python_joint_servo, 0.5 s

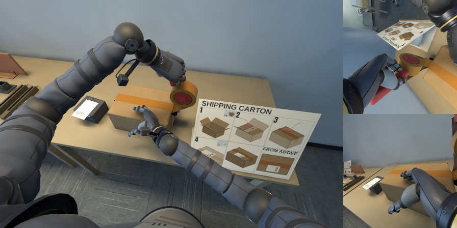R joints 27 2 -67 87 -14 -28 99, 461 248 149, 6 85 -53, 96 9 25, 96, tips 15 -12 123, 21 105 125, 4 107 125, -12 107 122, -24 101 104. L joints 58 37 -46 108 72 -76 -65, 567 102 317, 63 1 -77, 24 95 20, 17, tips 18 -31 124, 20 -67 126, 4 -61 126, -12 -52 121, -28 -55 109. Torso joints 750. Base. Head 12 53. Camera 122 13 694, 59 12 -79, 20 -98 0
right.servo_j([0.472, 0.030, -1.177, 1.515, -0.245, -0.490, 1.726])
right.gripper.move(0.096)
right.move_thumb(0.015, -0.012, 0.123)
right.move_index(0.021, 0.105, 0.125)
right.move_middle(0.004, 0.107, 0.125)
right.move_ring(-0.012, 0.107, 0.122)
right.move_little(-0.024, 0.101, 0.104)
left.servo_j([1.007, 0.650, -0.796, 1.877, 1.253, -1.325, -1.135])
left.gripper.move(0.017)
left.move_thumb(0.018, -0.031, 0.124)
left.move_index(0.020, -0.067, 0.126)
left.move_middle(0.004, -0.061, 0.126)
left.move_ring(-0.012, -0.052, 0.121)
left.move_little(-0.028, -0.055, 0.109)
torso.move(0.750)
base.move(0.000, 0.000, 0.000)
head.move(0.203, 0.919)

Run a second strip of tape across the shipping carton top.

right.servo_j([0.471, 0.026, -1.181, 1.498, -0.217, -0.497, 1.736])
right.move_index(0.021, 0.105, 0.124)
right.move_ring(-0.017, 0.105, 0.121)
right.move_little(-0.030, 0.091, 0.108)
left.servo_j([1.020, 0.651, -0.806, 1.875, 1.239, -1.346, -1.131])
left.gripper.move(0.003)
left.move_thumb(0.009, -0.067, 0.106)
left.move_index(0.020, -0.033, 0.112)
left.move_middle(0.005, -0.052, 0.122)
left.move_ring(-0.012, -0.051, 0.120)
